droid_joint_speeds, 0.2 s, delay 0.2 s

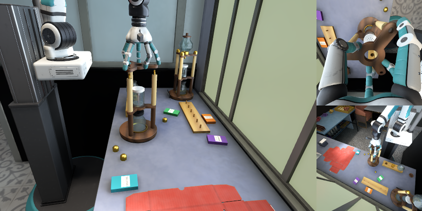R joints 29 1 123 0 56 -151, 413 -193 348, 0 0 -100, -53 85 0, 64, tips 0 -42 146, 94 -30 143, 25 36 146, -21 28 146, -89 -29 145. Torso joints 732. Base. Camera 326 -981 531, 20 88 -43, 98 -20 4

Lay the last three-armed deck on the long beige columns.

[0.02, -0.03, 0.06, 0.02, -0.09, 0.01, 0.69, 0.000, 0.000, 0.000, 0.000, 0.000, 0.000, 0.000, 0.000, 0.000, 0.000, 0.000, 0.000, 0.000, 0.000, 0.000, 0.000, 0.000, 0.000, 0.00]
